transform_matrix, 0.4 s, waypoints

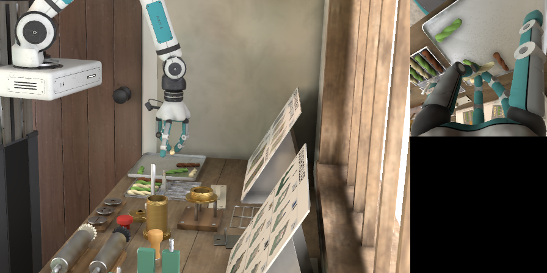R 427 173 904, 0 0 -100, 94 35 0, 11, tips 0 -13 147, 104 -34 137, 8 12 146, -8 11 147, -98 -32 141. Base. Camera 1112 -1691 1423, -29 93 -24, 95 30 2
matrix: -0.353 0.935 -0.001 0.427 0.935 0.353 0.003 0.173 0.003 0.000 -1.000 0.904; gripper: 0.011; thumb: 0.000 -0.013 0.147; index: 0.104 -0.034 0.137; middle: 0.008 0.012 0.146; ring: -0.008 0.011 0.147; little: -0.098 -0.032 0.141
base: 0.000 0.000 0.000

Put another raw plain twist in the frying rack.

matrix: 0.126 0.992 0.002 0.450 0.992 -0.126 0.000 0.141 0.000 0.002 -1.000 0.904; gripper: 0.000; thumb: 0.000 -0.008 0.144; index: 0.105 -0.034 0.137; middle: 0.006 0.009 0.145; ring: -0.007 0.007 0.145; little: -0.097 -0.032 0.141
